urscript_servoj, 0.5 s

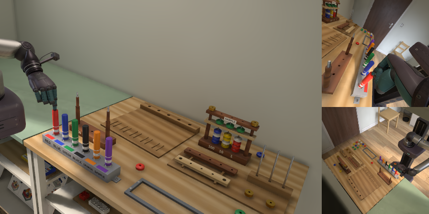R joints -98 92 -75 108 44 77 104, 349 124 151, 6 -25 -97, -18 -96 24, 0, tips 21 44 80, 17 49 125, 6 43 74, -10 40 66, -23 38 59. Torso joints 762. Base. Camera -161 -701 616, 75 51 -42, 60 -79 11
servoj([-1.7191, 1.6077, -1.3119, 1.8821, 0.7743, 1.3449, 1.8216])
rq_move(255)
set_thumb([0.021, 0.044, 0.080])
set_index([0.017, 0.049, 0.125])
set_middle([0.006, 0.043, 0.074])
set_ring([-0.010, 0.040, 0.066])
set_little([-0.023, 0.038, 0.059])
set_torso([0.762])
set_base([0.000, 0.000, 0.0000])

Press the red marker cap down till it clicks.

servoj([-1.7269, 1.5679, -1.3636, 1.9048, 0.7401, 1.3672, 1.7811])
set_thumb([0.021, 0.045, 0.081])
set_index([0.017, 0.047, 0.124])
set_torso([0.761])
